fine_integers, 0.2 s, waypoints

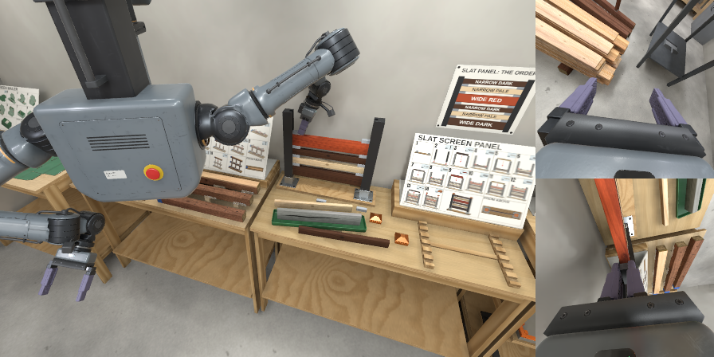R 431 -506 307, 11 28 -95, -92 38 0, 14. L -191 271 131, -78 22 -59, 11 97 22, 94. Base. Camera -659 -335 840, 81 -1 -58, -4 -100 -4
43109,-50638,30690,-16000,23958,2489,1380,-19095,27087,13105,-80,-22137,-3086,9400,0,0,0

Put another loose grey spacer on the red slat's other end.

43295,-50198,30629,-15985,23818,2582,0,-18999,27299,13133,-69,-22142,-3104,9400,10,17,6
